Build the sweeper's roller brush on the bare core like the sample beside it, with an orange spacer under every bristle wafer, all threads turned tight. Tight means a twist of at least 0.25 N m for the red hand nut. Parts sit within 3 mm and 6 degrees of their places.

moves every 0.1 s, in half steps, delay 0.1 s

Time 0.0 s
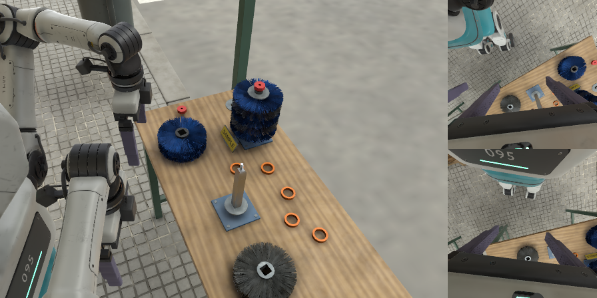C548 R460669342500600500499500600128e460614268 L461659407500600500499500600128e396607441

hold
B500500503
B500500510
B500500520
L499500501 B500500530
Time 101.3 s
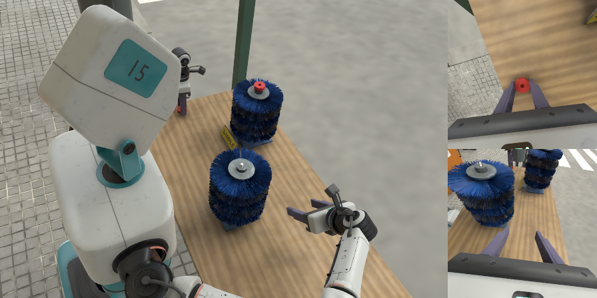C548 R574726406475571566593500536072e551666299 L475764550500600500528500404038e415692506

L503456494500498500500
L510436479500492500500
L520428457499484499500
L530430433500476500500
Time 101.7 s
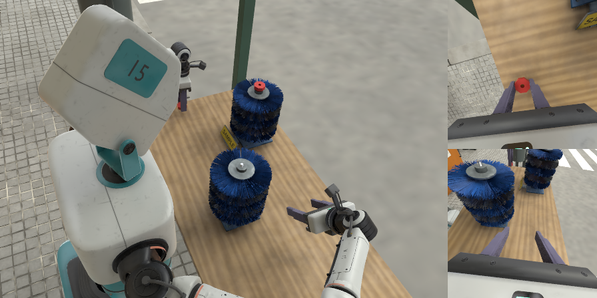C548 R574726406475571566593500536072e551666299 L476755548500600500530500405038e414690507

L538434415500470500500
L542438408497466500500
L542440405497464500500
L544442404497464500500e532492505
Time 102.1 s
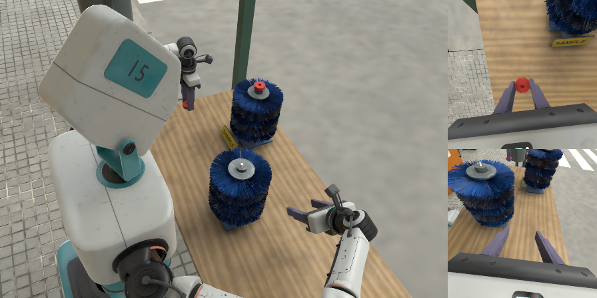C548 R574726406475571566593500536072e551666299 L484740531500600501550500414038e414688507

L544442404499464501500e539480507
L544440404497464500500e545472507
L542440402497464500500e545462507
L542442402497464500500e554454504
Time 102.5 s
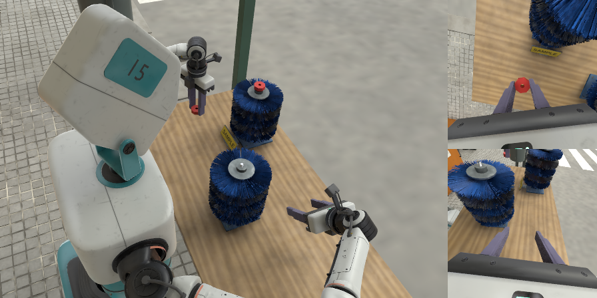C548 R574726406475571566593500536072e551666299 L494727510500600501572500430038e422684508

L542442402500464500500e559446502
Re500500500 L542442402500464500500e562438496
L541440403497464500500e564430489
L542440402497464500500e563420482
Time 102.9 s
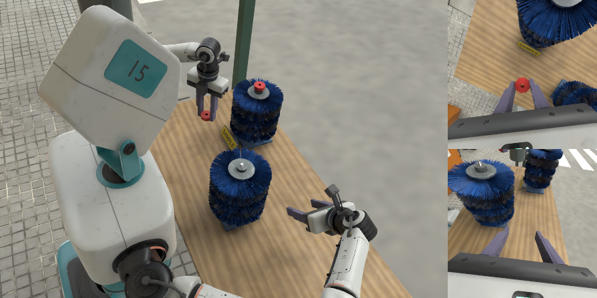C548 R574726406475571566593500536072e551666299 L503714488500600501588501452038e435672508

L544444401499464499500e560412473
L544448401499464499500e563420465
L544452398499462499500e572442460
L544462395499462499500e578454451
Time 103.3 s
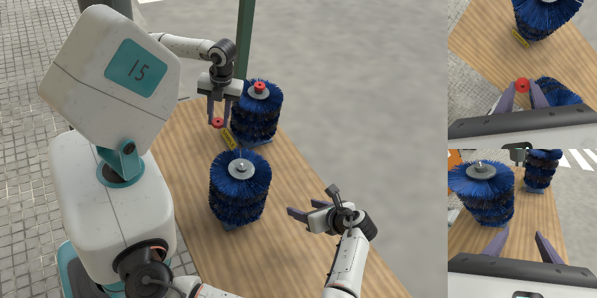C548 R574726406475571566593500536072e551666299 L512702466500600500597500478038e450654503

L547470392499464499500
L545480391499464499500
L545490394499466499500
L538504412500472500500
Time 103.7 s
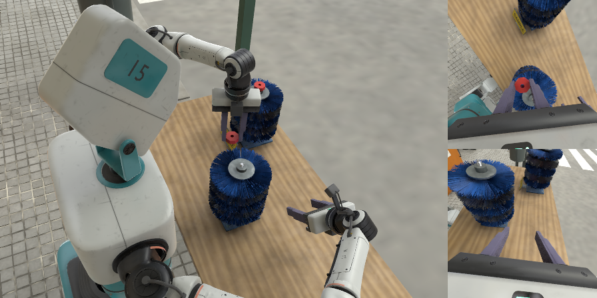C548 R574726406475571566593500536072e551666299 L522695442500600500600500506038e467645490

L527512433499478499500
L517520462499488499500
L506524486
L501516499
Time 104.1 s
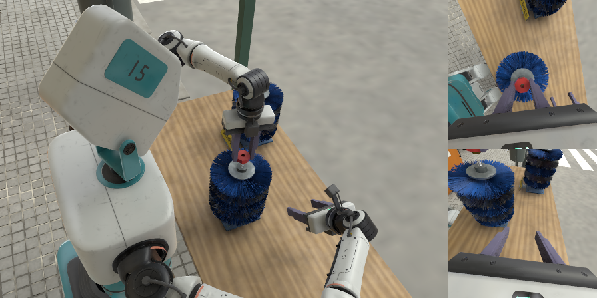C548 R574726406475571566593500536072e551666299 L528697427500600501597500522038e477643480

L500506500
L500500500
hold
hold
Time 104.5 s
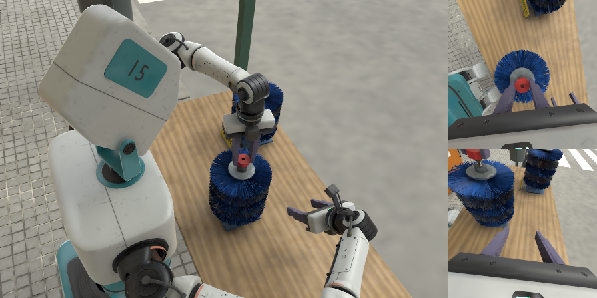C548 R574726406475571566593500536072e551666299 L529699427500600500597500522038e477644481

L500504500500498500500
L500508500
L499508501
L499508501
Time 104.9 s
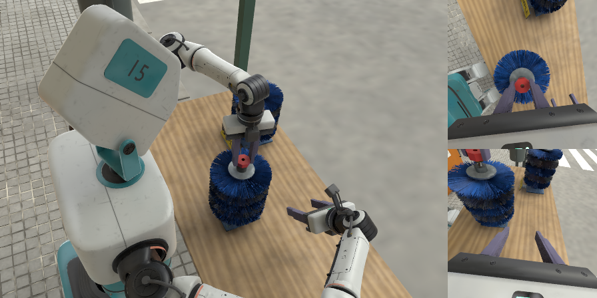C548 R574726406475571566593500536072e551666299 L529701427500600500597500523038e477644481

L500510500
L500514500
L500500500
hold
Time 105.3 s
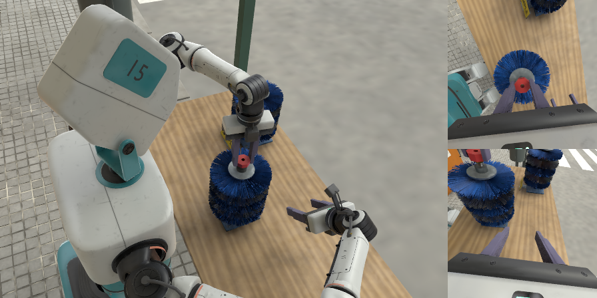C548 R574726406475571566593500536072e551666299 L529701427500600500597500523038e477644481

hold
hold
hold
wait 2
L497500500
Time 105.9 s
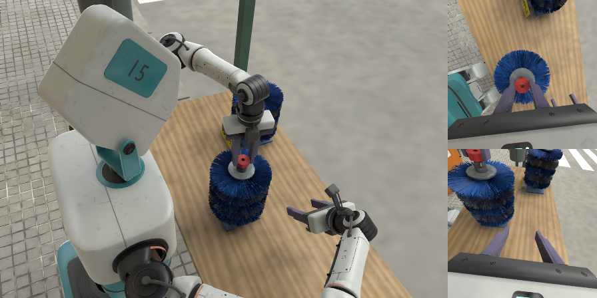C548 R574726406475571566593500536072e551666299 L529701427500600500597500523038e477644481

hold
L497504500
L500506500
L500510500
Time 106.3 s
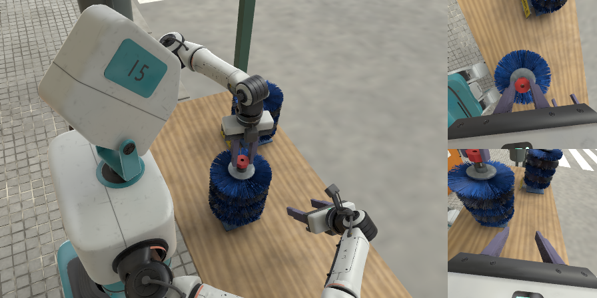C548 R574726406475571566593500536072e551666299 L528701427500600500597500523038e477644481

L500508500
hold
hold
L500506500500532500500
L500506500500566500500
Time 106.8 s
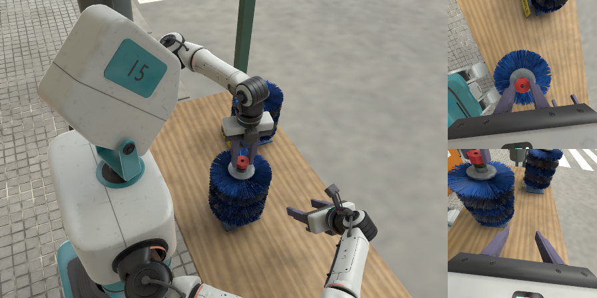C548 R574726406475571566593500536072e551666299 L528702427500600500597500523038e477645481

L500506500500590500500
L499506499500604500500
L499506499500608500500
L499506499500610500500
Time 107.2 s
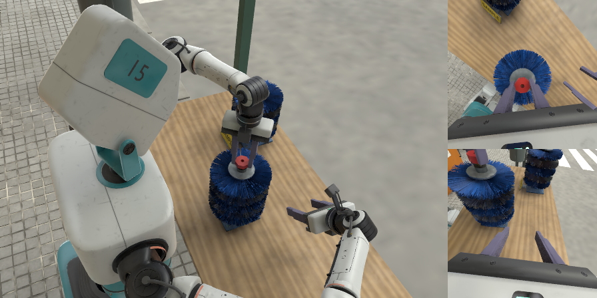C548 R574726406475571566593500536072e551666299 L528702427500600500592500462038e479648482

L497506500500610500500
L497506500500610500500e499500501
L497506500500610500500
L497506500500608500500e501508501
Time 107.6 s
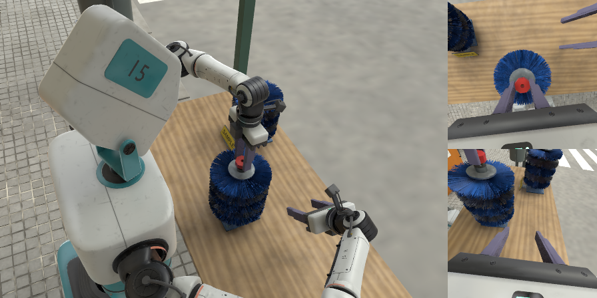C548 R574726406475571566593500536072e551666299 L529702427500600500535500406038e480651482

L496506501500610500500e497500503
L497506503500610500500e497496503
L497506503500610500500
L497506503500610500500e501508501
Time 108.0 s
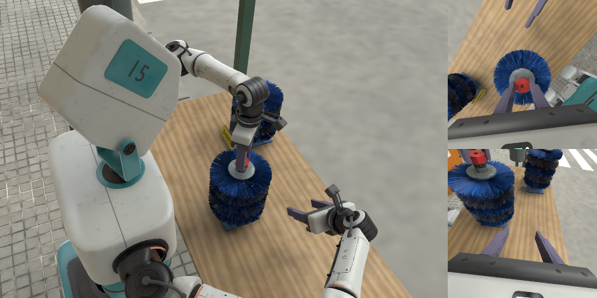C548 R574726406475571566593500536072e551666299 L529702427500600500455500411038e480650482

L497506503500610500500e496494501
L497506503500608500500
L498506504500608500500
L498506504500610500500e497498503
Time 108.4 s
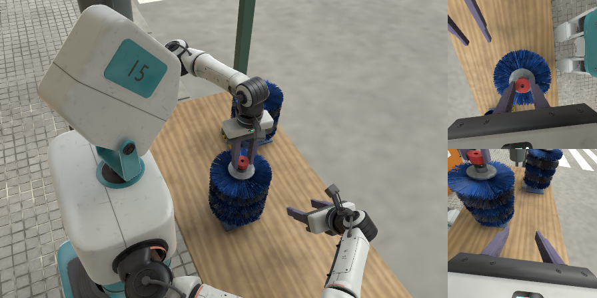C548 R574726406475571566593500536072e551666299 L528702427500600500404500473038e480651482

L498506504500610500500
L498506504500608500500e500508503
L500506503500608500500e499500501
L500506503500610500500e496494501
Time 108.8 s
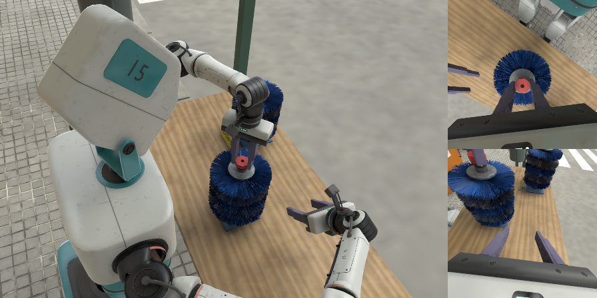C548 R574726406475571566593500536072e551666299 L528702427500600500415500552038e480651482

L500506503500610500500
L500506503500610500500e503512503
L500506503500610500500e497496503
L501506501500606500500
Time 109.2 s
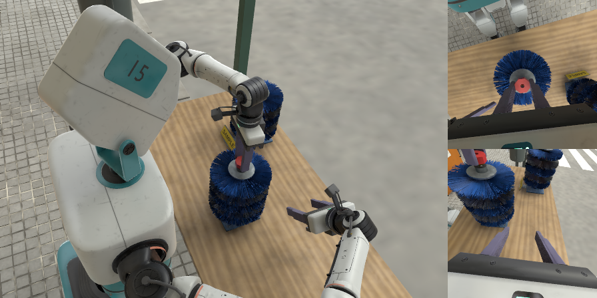C548 R574726406475571566593500536072e551666299 L528702427500600500481500598038e480651482

L501506501500594500500
L501506501500578500500
L501506501500546500500
L501506501500516500500
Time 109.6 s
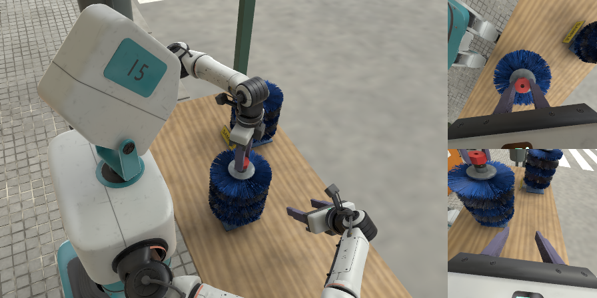C548 R574726406475571566593500536072e551666299 L528702427500600500549500587038e480653482

hold
hold
L500502500500500500514
hold
L500500500
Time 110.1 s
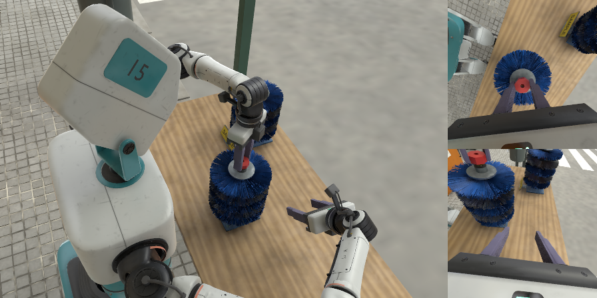C548 R574726406475571566593500536072e551666299 L528702427500600500555500584038e480653482

L500500500500496500500e496492501
L501500501500470500500
L501500501500438500500
L500500500500412500500
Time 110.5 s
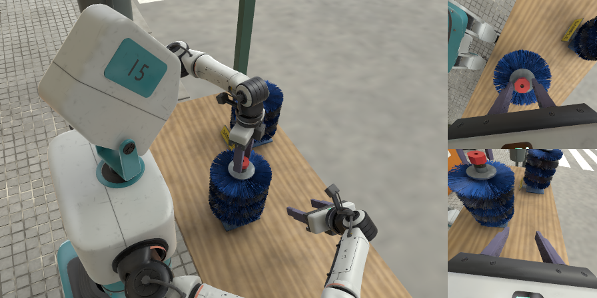C548 R574726406475571566593500536072e551666299 L528702427500600500540500592052e480652482

L500500500500400500500
L500500500500394500500e492480500
L500500500500392500500
L500500500500392500500
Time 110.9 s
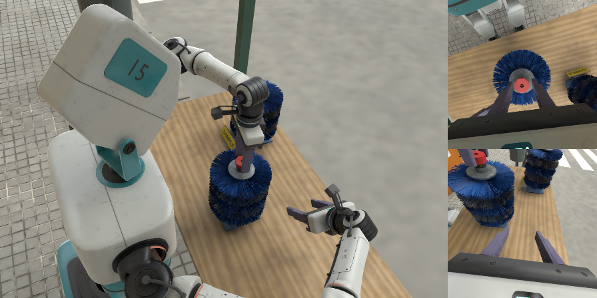C548 R574726406475571566593500536072e551666299 L528702427500600500465500594052e479648482

L500500500500392500500
L500500500500394500500e489476497
L500500500500394500500
L501500499499392499500
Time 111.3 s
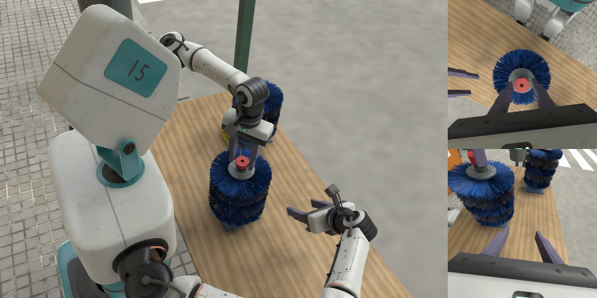C548 R574726406475571566593500536072e551666299 L528702427500600500408500539052e477644481

L500500500500392500500
L500500500500394500500e490474493
L500500500500394500500
L499498499500392500500
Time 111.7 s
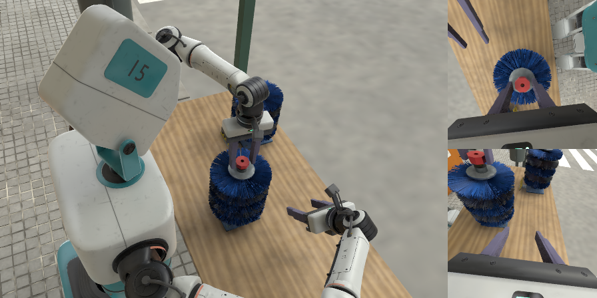C548 R574726406475571566593500536072e551666299 L528702427500600500409500459052e475639480

L500500500500392500500
L500500500500392500500e488472490
L500500500500392500500
L500500500500394500500
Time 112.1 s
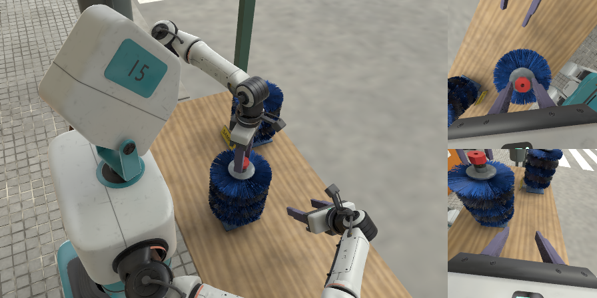C548 R574726406475571566593500536072e551666299 L528702427500600500468500405052e473634478

L500500500500394500500
L500500500500394500500
L500500500500392500500e486466480
L500500500500392500500
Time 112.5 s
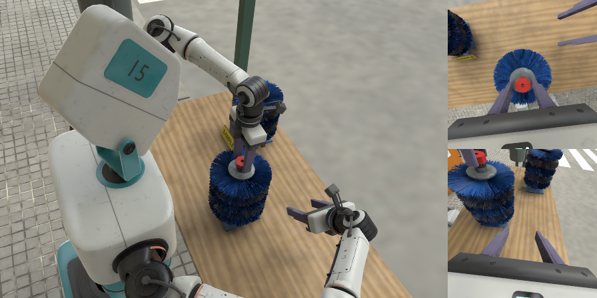C548 R574726406475571566593500536072e551666299 L528702427500600500547500412052e471628475

L500498500500394500500
L500500500500394500500
L500500500500394500500
L500500500501406501500
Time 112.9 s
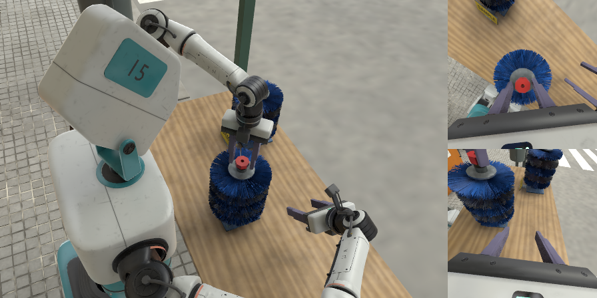C548 R574726406475571566593500536072e551666299 L528702427500600499597500474052e468621470

L500500500501424501460
L500500500500456500460
L500500500500486500460
hold
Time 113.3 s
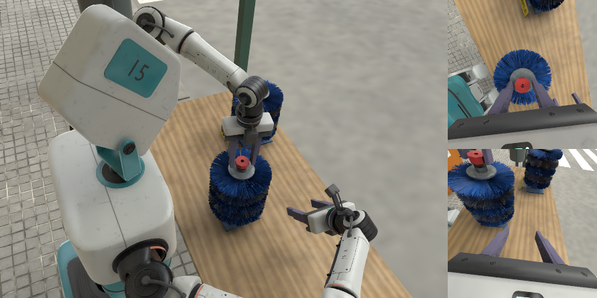C548 R574726406475571566593500536072e551666299 L528702427500600500598500521041e466617466

L500500500500502500490
L500500500500500500490
L500500500500500500490
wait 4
L500500500500534500500
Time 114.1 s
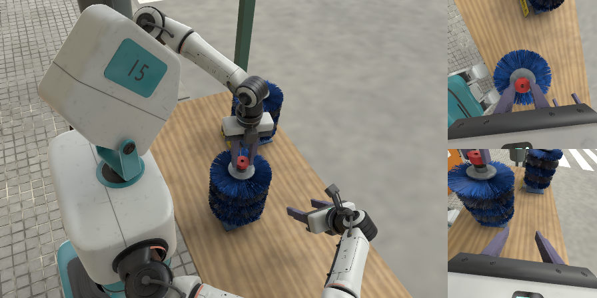C548 R574726406475571566593500536072e551666299 L528702427500600500598500521038e466617466

L500500500500568500500e505514514
L500500500500590500500
L500500500500604500500
L500500500500610500500
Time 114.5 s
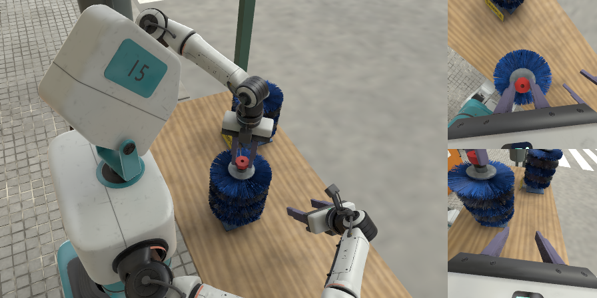C548 R574726406475571566593500536072e551666299 L528702427500600500594500467038e468620469

L497500500500610500500
L497500500500610500500
L497500500500610500500e508526517
L497500500500610500500
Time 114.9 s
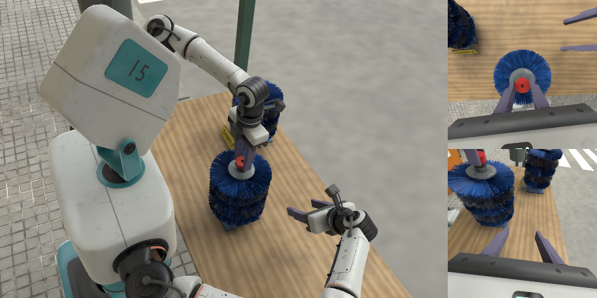C548 R574726406475571566593500536072e551666299 L529702427500600500538500408038e471628475

L499500501500610500500
L499500501500610500500
L499500501500610500500e507522513
L497500503500610500500
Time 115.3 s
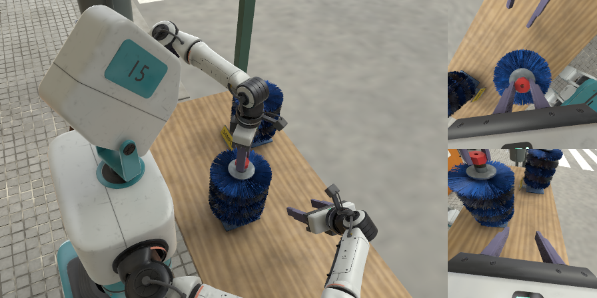C548 R574726406475571566593500536072e551666299 L529702427500600500457500410038e473634478

L497500503500610500500
L497500503500610500500
L497500503500610500500e505520509
L498500504500610500500
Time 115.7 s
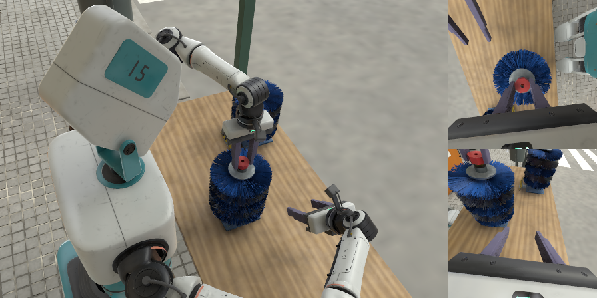C548 R574726406475571566593500536072e551666299 L528702427500600500404500472038e475639480

L498500504500612500500
L500500503500612500500
L500500503500610500500e507518504
L500500503500610500500
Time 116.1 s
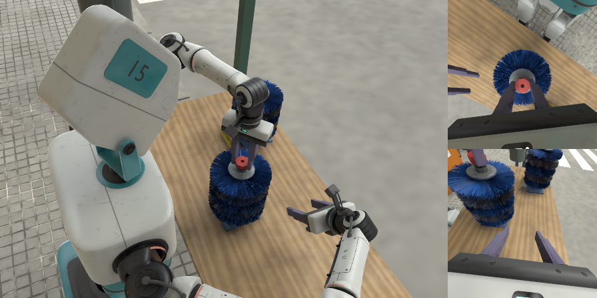C548 R574726406475571566593500536072e551666299 L528702427500600500416500554038e477645481

L500500503500610500500
L500500503500610500500
L500500503500608500500
L500500503500596500500e504514502
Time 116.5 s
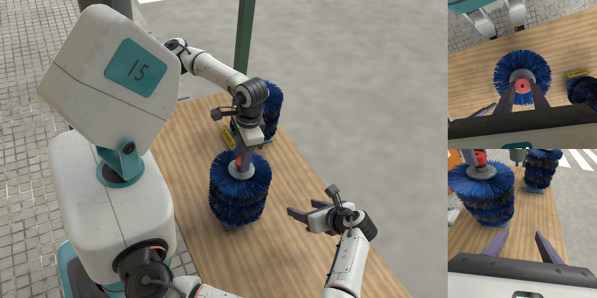C548 R574726406475571566593500536072e551666299 L528702427500600500483500599038e479649482

L501500501500578500500
L501500501500546500500
L501500501500516500500
hold
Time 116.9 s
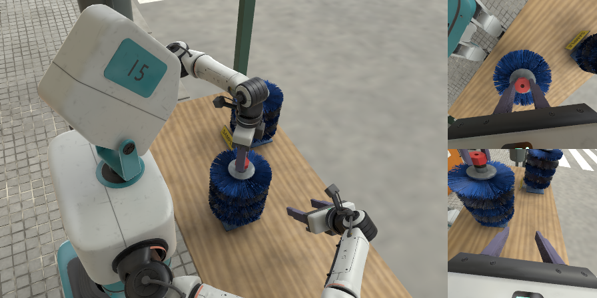C548 R574726406475571566593500536072e551666299 L528702427500600500530500595038e480652482

hold
L501500501500498500514
hold
hold
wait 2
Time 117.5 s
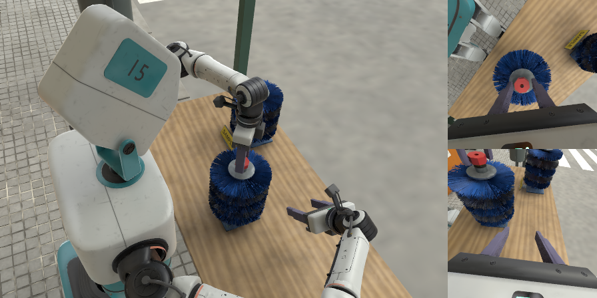C548 R574726406475571566593500536072e551666299 L528703427500600500530500595052e480652482

L499500499500500500500
L499500499500484500500
L500500500500452500500
L500500500500424500500e493482498
L500500500500404500500
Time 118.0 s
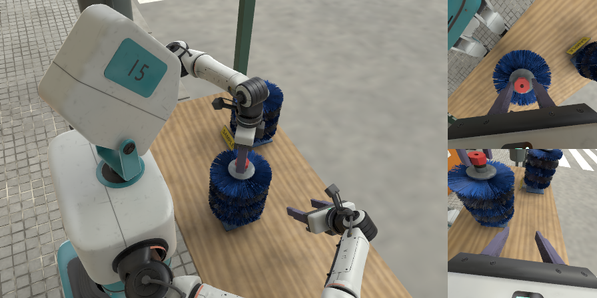C548 R574726406475571566593500536072e551666299 L528703427500600500514500599052e480651482

L500500500500394500500
L500500500500392500500
L500498500500392500500e492476497
L499500499499392501500
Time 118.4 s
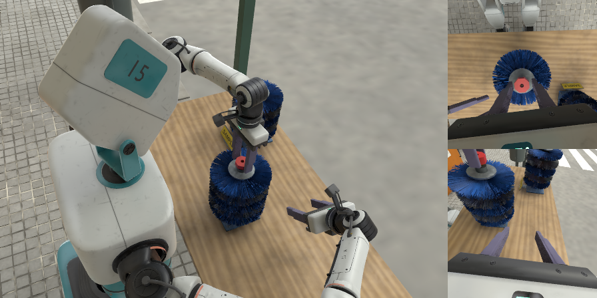C548 R574726406475571566593500536072e551666299 L528703427500600500441500581052e478647482

L500500500500392500500
L500500500500392500500
L500500500499392499500e490476495
L500500500499392499500
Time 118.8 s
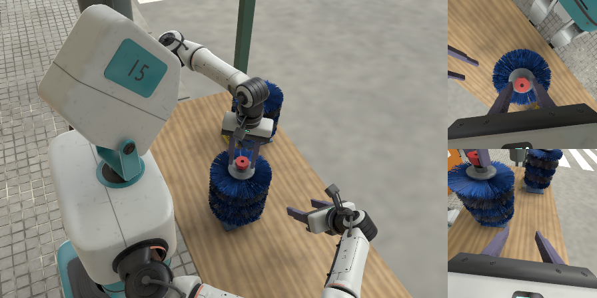C548 R574726406475571566593500536072e551666299 L528702427500600500401500511052e477643481

L500500500500392500500
L500500500500392500500
L500500500500392500500e489472488
L500500500500392500500
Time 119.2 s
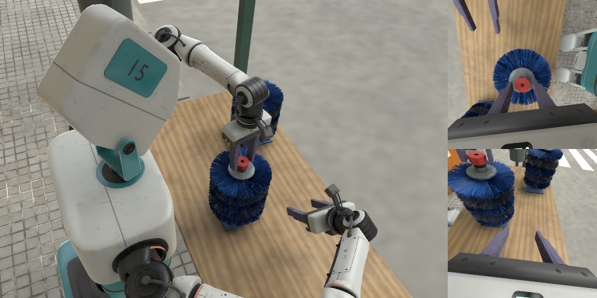C548 R574726406475571566593500536072e551666299 L528703427500600500425500434052e474638480

L501498499500392500500
L500498500500392500500
L500500500500392500500e488470487
L500500500500392500500
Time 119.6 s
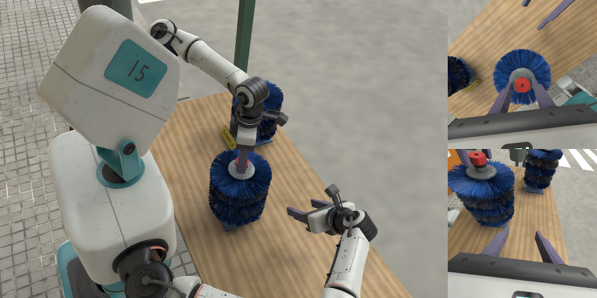C548 R574726406475571566593500536072e551666299 L528702427500600500497500400052e472632477

L500500500500392500500
L500500500500392500500
L500500500500400500500e488470478
L500500500500414500500
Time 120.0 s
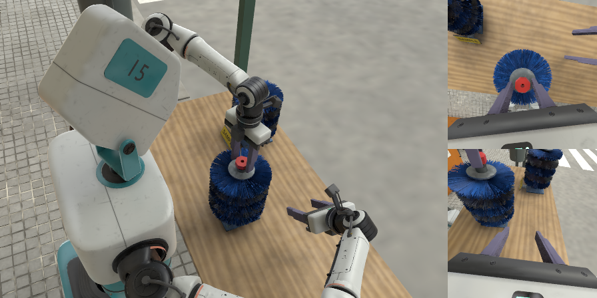C548 R574726406475571566593500536072e551666299 L528702427500600500572500430052e470626473

L500500500500440500460
L500500500500472500460
L499500501500494500460
L500500500500500500500
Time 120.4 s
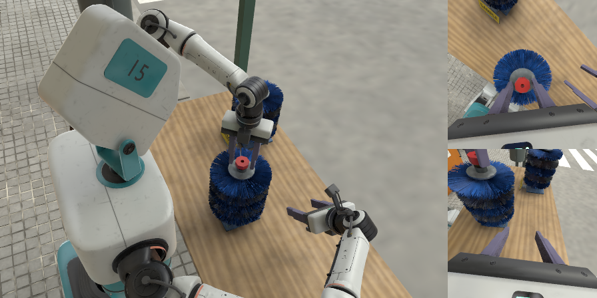C548 R574726406475571566593500536072e551666299 L528702427500600500595500470052e468622470

hold
L500500500
hold
hold
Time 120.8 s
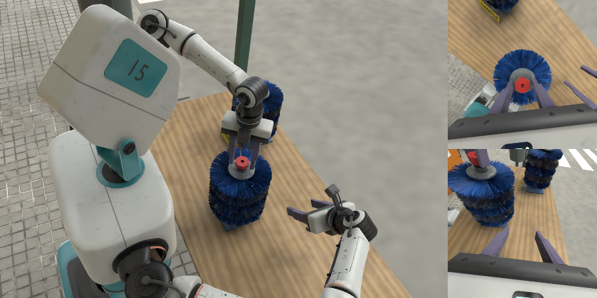C548 R574726406475571566593500536072e551666299 L528703427500600500595500470050e468622470

L500500500500500500460
hold
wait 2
L499500501500532500500
L499500501500568500500
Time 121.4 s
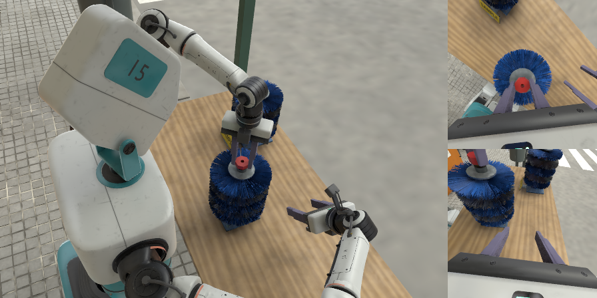C548 R574726406475571566593500536072e551666299 L528703427500600500594500467038e468622470

L499500501500590500500
L499500501500604500500
L499500501500610500500e511526517
L499500501500610500500
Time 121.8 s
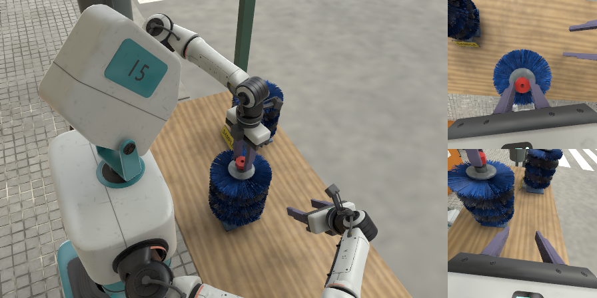C548 R574726406475571566593500536072e551666299 L528703427500600499550500413038e470627475

L499500501500610500500
L499500501501612499500
L499500501500612500500
L499500501500610500500e507522510
